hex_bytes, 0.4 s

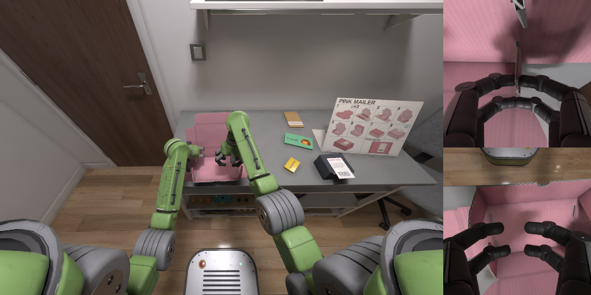R 30 596 400, -12 99 -4, -99 -12 -1, 26, tips 18 -24 130, 18 17 129, -18 17 128, -18 -17 128. L -138 630 491, 11 80 59, -99 8 6, 0, tips 18 8 128, 18 -6 130, -18 -5 130, -18 5 130. Base. Head 0 50. Camera 687, 0 77 64, 100 0 0

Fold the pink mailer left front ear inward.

8A56E77CD73D842832C5780080D81380084682580083E81B8007C881B8007FC7FF800800800FFF800800800800800800800800800800800800800800800800800
